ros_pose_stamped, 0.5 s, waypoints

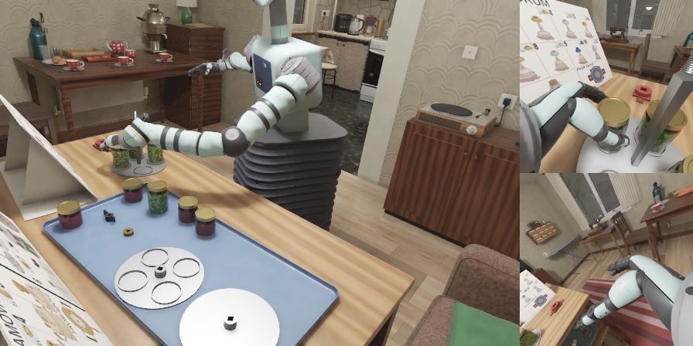R 274 -446 223, 72 63 -29, 63 -77 -11, 81, tips 13 -10 103, 18 89 104, 3 90 105. L 641 41 78, -16 -71 -68, -98 22 -1, 70, tips 13 3 104, 18 -81 105, 3 -80 105. Base. Camera 617 1276 607, -34 -82 -45, -94 34 8
right_pose: {position: {x: 0.2738, y: -0.4459, z: 0.2228}, orientation: {x: -0.768, y: -0.239, z: -0.544, w: 0.241}}
right_gripper: {position: 0.0806}
right_thumb: {thumb_x: 0.0126, thumb_y: -0.0103, thumb_z: 0.1033}
right_index: {index_x: 0.0178, index_y: 0.0890, index_z: 0.1043}
right_middle: {middle_x: 0.0034, middle_y: 0.0896, middle_z: 0.1053}
left_pose: {position: {x: 0.6407, y: 0.0409, z: 0.0778}, orientation: {x: 0.572, y: -0.718, z: 0.250, w: 0.309}}
left_gripper: {position: 0.0703}
left_thumb: {thumb_x: 0.0132, thumb_y: 0.0025, thumb_z: 0.1044}
left_index: {index_x: 0.0180, index_y: -0.0806, index_z: 0.1054}
left_middle: {middle_x: 0.0031, middle_y: -0.0802, middle_z: 0.1054}
base: {forward: 0.0000, left: 0.0000, turn_left: 0.000}

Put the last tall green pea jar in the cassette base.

right_pose: {position: {x: 0.2739, y: -0.4454, z: 0.2231}, orientation: {x: -0.767, y: -0.239, z: -0.544, w: 0.240}}
left_pose: {position: {x: 0.6444, y: 0.0974, z: 0.1257}, orientation: {x: 0.622, y: -0.675, z: 0.271, w: 0.289}}
left_gripper: {position: 0.0705}
left_thumb: {thumb_x: 0.0133, thumb_y: 0.0033, thumb_z: 0.1044}
left_index: {index_x: 0.0179, index_y: -0.0811, index_z: 0.1054}
left_middle: {middle_x: 0.0032, middle_y: -0.0808, middle_z: 0.1054}
base: {forward: 0.0000, left: -0.0003, turn_left: -0.001}
